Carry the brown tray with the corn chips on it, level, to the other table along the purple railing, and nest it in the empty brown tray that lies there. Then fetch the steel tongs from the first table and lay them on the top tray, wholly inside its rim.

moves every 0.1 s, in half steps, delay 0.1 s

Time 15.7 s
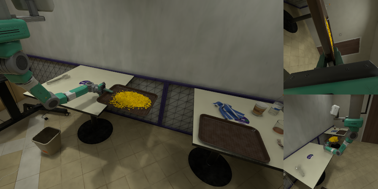C532 R453662501593501462501400500022e355650450

B501445500
B501441500
B501438500
B501434500
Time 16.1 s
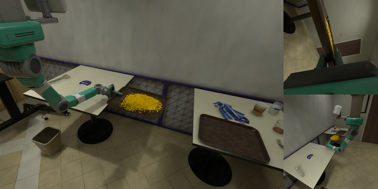C532 R476662493593501462501400500022e378650442

R504496499498500491500 B501431500
B502428500
R503496500498500494500 B502427500
B501426500
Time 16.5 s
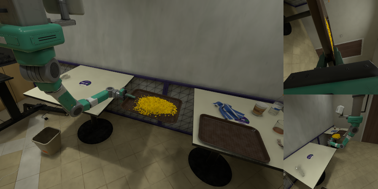C532 R505662484593499462499400500022e407650433

B501425500
B501425500
B501427500
B501427500
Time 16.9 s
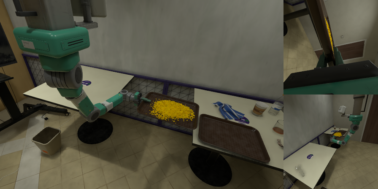C532 R535662474593500462500400500022e437650423

B501429500
B501430500
B501434500
B501437500
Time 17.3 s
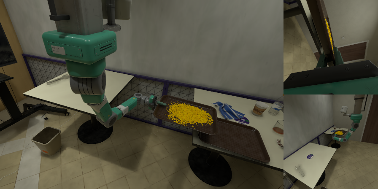C532 R560662465593500462500400500022e459650416

B501440500
B501444500
B501449500
R497496500 B501455500
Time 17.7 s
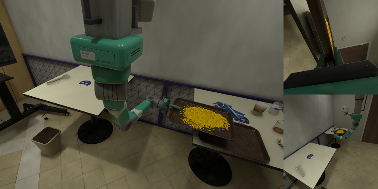C532 R587662456593500462500400500022e488650406

B501460500
B501466500
B500472500
B500478500
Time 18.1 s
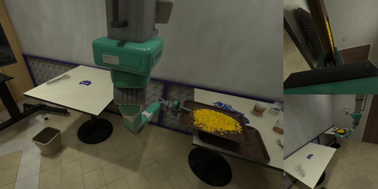C532 R603662451593500462500400500022e503650401

B501484500
B500490500
hold
hold
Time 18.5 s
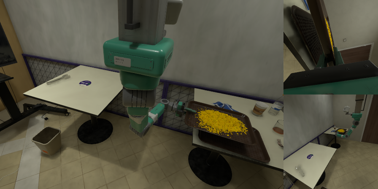C532 R608662449593500462500400500022e507650399

hold
hold
hold
hold
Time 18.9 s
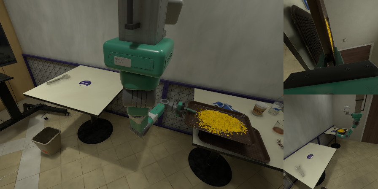C532 R608662449593500462500400500022e507650399

hold
R510502497
R523510494499500496500
R547520485499500498500
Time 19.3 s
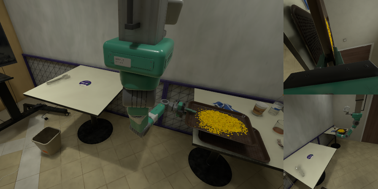C532 R609663449593500462500400500022e507650400

R564526481500500500500
R578532475500500500500
R584536472500500500500
R582538471501500502500
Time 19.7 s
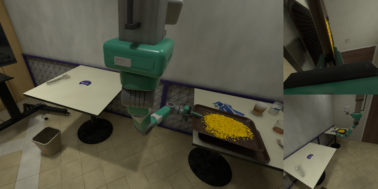C532 R624670445593504464504400498022e514648402

R576538473501502502500
R554532481501502502500
R535526489500502503500
R522518492
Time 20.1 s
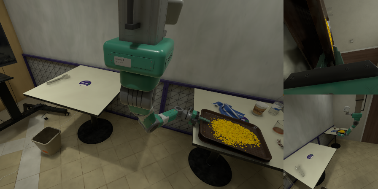C532 R636677441593509464508400496022e521645406

R516510492
R512502493
R505498496500500497500
hold
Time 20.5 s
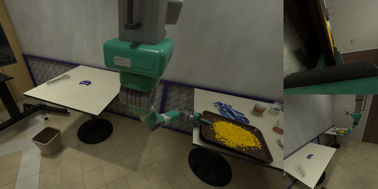C532 R638679440593510464509400496022e523644406

hold
hold
R502496499499502496500
R502496499
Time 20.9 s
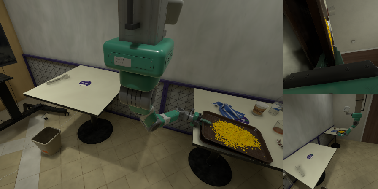C532 R638679440593510464509401496022e523645406

hold
hold
hold
hold
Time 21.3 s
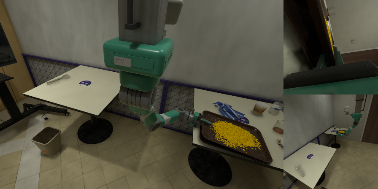C532 R638679440593510464509401496022e523644406

R502496499500500497510
R502498499504500507507
R502498499507500518500
R500502497513502531500
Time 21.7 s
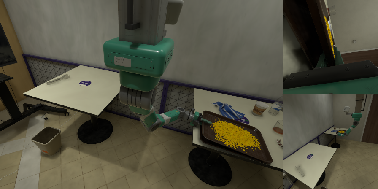C532 R638679440592516464515401494021e521645406

R500504497516502541517
R500506500518500547500e483490524
R500504503519500549508
R497504503519500549500
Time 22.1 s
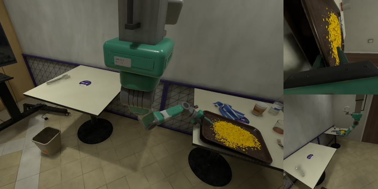C532 R638680439582546467543411483048e519643410

R494500505518500547507
R485494507515498537500
R476490512512500527500
R469492513507500518500
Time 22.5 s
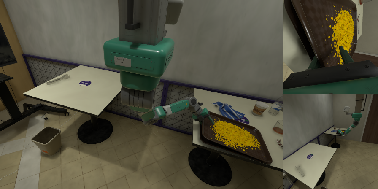C532 R635679440567569474564428475055e519640415

R467496514505500512500
R465498514503500510500
R462502513504500515503
R467496514508500522500
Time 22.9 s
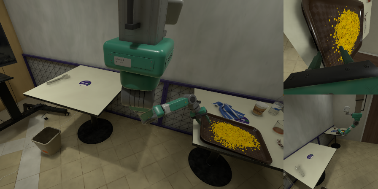C532 R628679443561575476570434473056e516640416

R476488512512500527503
R487478506511502530500e514468535
R496474501510502528500
R500480500507500518500
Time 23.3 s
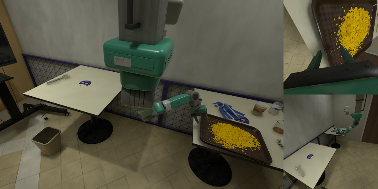C532 R625676445548586481580448469059e517637419

hold
hold
hold
hold
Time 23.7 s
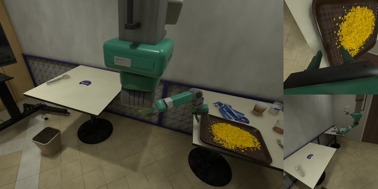C532 R625675445544588483582453468059e519634422

R513502494500500503500
R526504491502500506503
R537504488504500507500
R532508489502500506500
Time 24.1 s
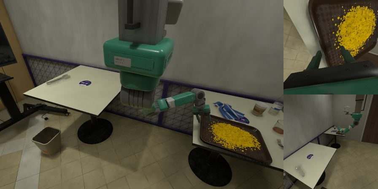C532 R629675443541590484584456467062e524632423

R519516492501498504500
R509522495
R503522497
R502518499
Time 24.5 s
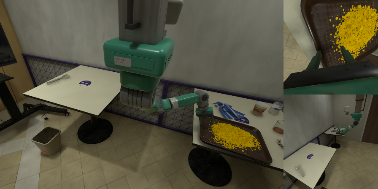C532 R632679442540591485585458468062e527631422

R496502501
R493482501500500503500
R490456503502500506500
R491438505502500506500e499478524
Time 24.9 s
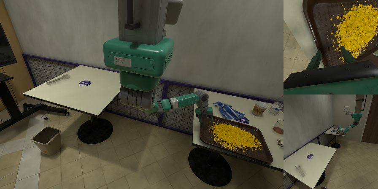C532 R631676442538591486585459468062e527630423

R491442505502502506500
R491456502
R496474501501500504500
hold
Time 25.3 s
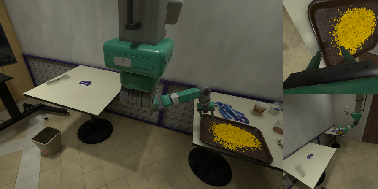C532 R630667443536592486586462466062e527627426

hold
hold
R486496511
R466490525
R440482544
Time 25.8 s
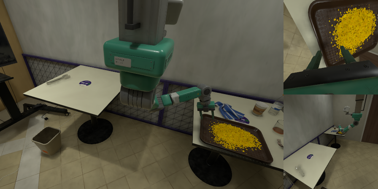C532 R629666443534593487587463467062e527627427

R424478555
R413476564
R409478565501502502500e440496516
R405482568502504506500e442490517
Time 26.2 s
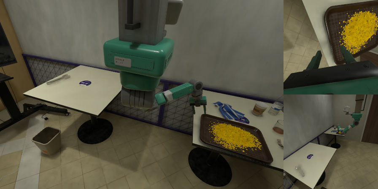C532 R613661455535593487587463467062e514628429

R401486571504506507500e446486519
R398492571505506512500e450486518
R393494575506508513500e450482518
R390498578507508515500e453478518
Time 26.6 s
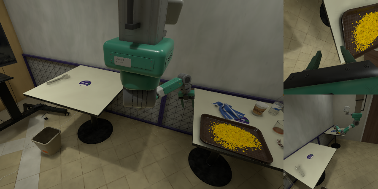C532 R594659469529595489587469462062e504625433

R392498579507508515503e453474518
R390498578507508515500e456472518
R392498576507510515500e458470519
R392498576508510516500e460468517
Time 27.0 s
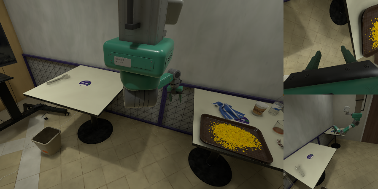C532 R572658484520598492587478456065e495620436

R390498578508508516500e463468518
R392498579508508516500e466464518
R389498579507508515500
R396496575507508515500
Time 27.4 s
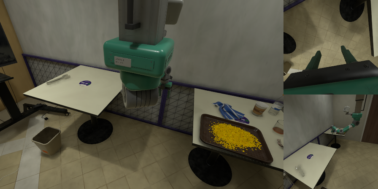C532 R551658500509599496586490450065e488614439

R404498569507508515500
R428498551506506511500
R453498534505504506500
R477500516
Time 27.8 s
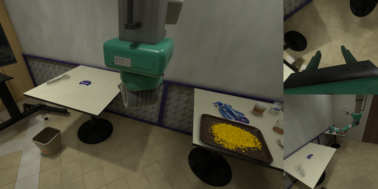C532 R535658511502600499584498446065e485609441

hold
hold
R502500499
hold
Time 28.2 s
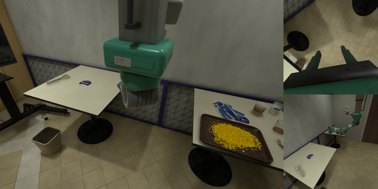C532 R533658513501600500584500445065e484608442

B500501500
B500504500
B500509500
B500514500
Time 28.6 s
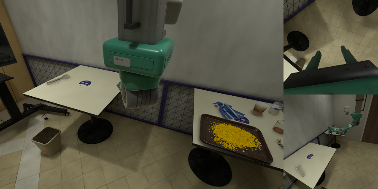C532 R531658514501600500584500445065e483609442

B500519500
B500523500
B499528500
B499532500
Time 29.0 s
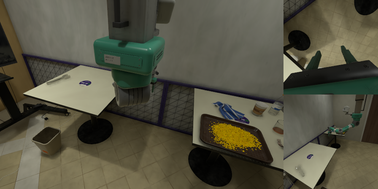C532 R524658516500600500584500445065e477609444

B500536500
B500540500
B499545500
B499549500
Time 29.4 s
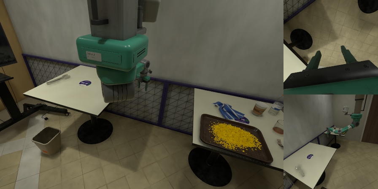C532 R509658521501600500584500445065e462609449

B499552500
B499554500
B499557500
B499561500
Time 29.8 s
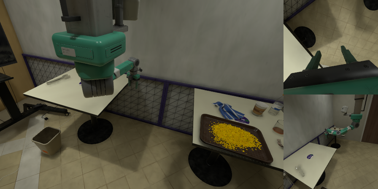C532 R484658529501600500584500445065e436609458

B499564500
B499566500
B499569500
B499571500
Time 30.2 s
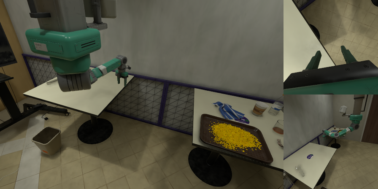C532 R457658538500600500584500445065e409609467

B499573499
B498574499
B498575500
B499576500
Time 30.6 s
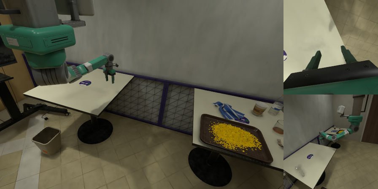C532 R427658548500600500583500445065e379609477

B499577500
B499577500
B499576500
B498576500
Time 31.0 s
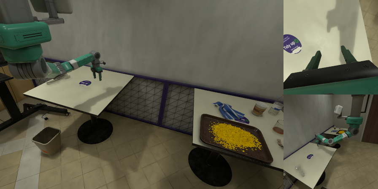C532 R397658559501600500584500445065e348609487

B498577500
B499576500
B499573500
B499572500
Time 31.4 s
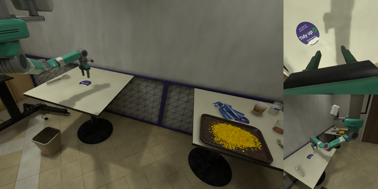C532 R366658569501600500583500445065e317609497

B499571500
B498568500
B498565500
B499563500
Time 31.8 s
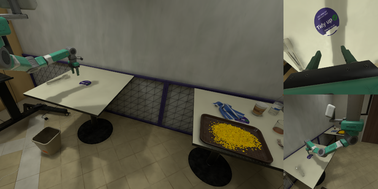C532 R338658578500600500583500445065e289609506

B499561500
B499558500
B499555500
B499552500
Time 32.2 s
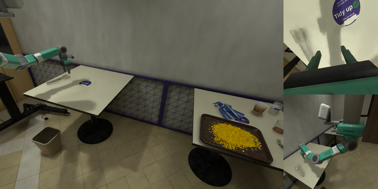C532 R314658586501600500583500445065e266609514

B499548500
B499543500
B500539499
B500535500
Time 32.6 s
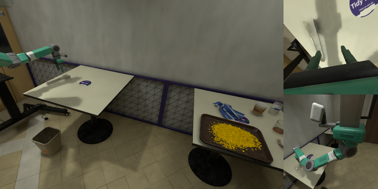C532 R296658592500600500583500445065e248609520

B499531500
B499527500
B500523500
B500518500
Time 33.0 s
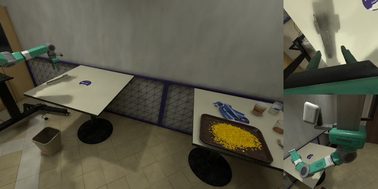C532 R285658596500600500583500445065e236609524

B499513500
B500508500
hold
hold
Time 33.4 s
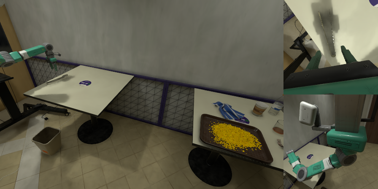C532 R281658597501600500583500445065e233609525

hold
hold
hold
R500520500
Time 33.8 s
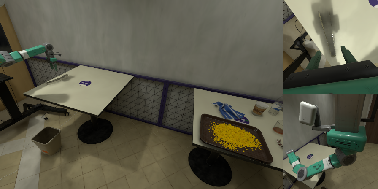C532 R281658597501600500583500445065e233609525

R500542503500502500500
R500572503
R500588503500502500500
R498580501500502500500
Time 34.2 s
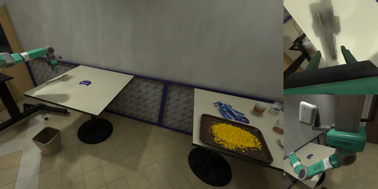C532 R281667597500600500583500444065e234611524

R500556503501502502500
R500528503
hold
hold
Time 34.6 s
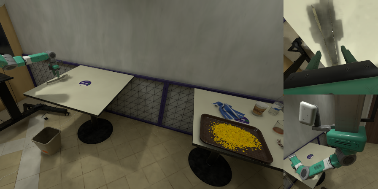C532 R281677598500600500582500443065e237614523

R498500501
hold
R500506500
R500516500
R500532500
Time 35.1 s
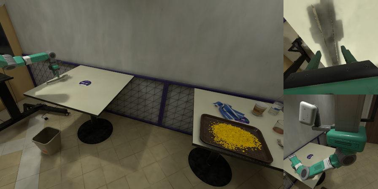C532 R281677598500600500582500443065e237614523

R500548500
R502554499
R502550499
R500536500
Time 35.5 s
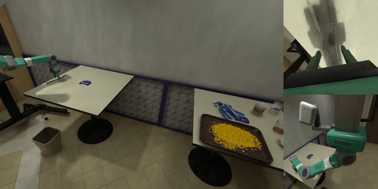C532 R281687598500600500582500443065e241617522

hold
hold
R500500500
hold
R500500500500500500460
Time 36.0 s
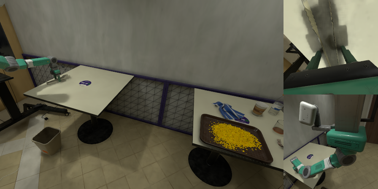C532 R281690598500600500582500443065e242617522

R500500500500500500460
R500500500500500500460
R500500500500500500466
hold
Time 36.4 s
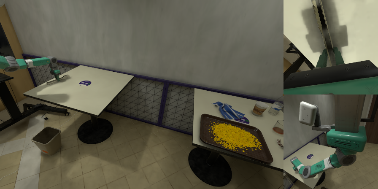C532 R281690598500600500582500443019e242617522

hold
R500498500
R500484500e491490505
R500464500e484488506
R504438499e477486506
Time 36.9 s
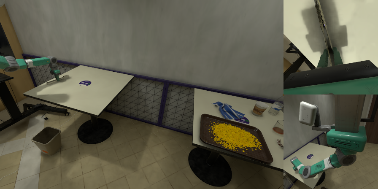C532 R281688597500600500582500443018e240616522

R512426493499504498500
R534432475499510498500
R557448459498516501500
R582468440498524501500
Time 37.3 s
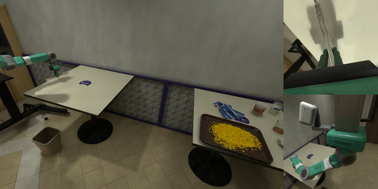C532 R285675595500600501580500440018e237615522

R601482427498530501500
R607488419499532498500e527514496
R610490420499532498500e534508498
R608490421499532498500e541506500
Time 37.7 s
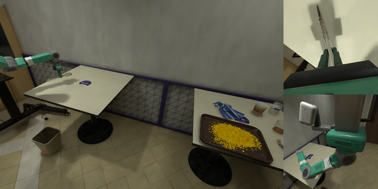C532 R304671581500600501567501426008e242618521

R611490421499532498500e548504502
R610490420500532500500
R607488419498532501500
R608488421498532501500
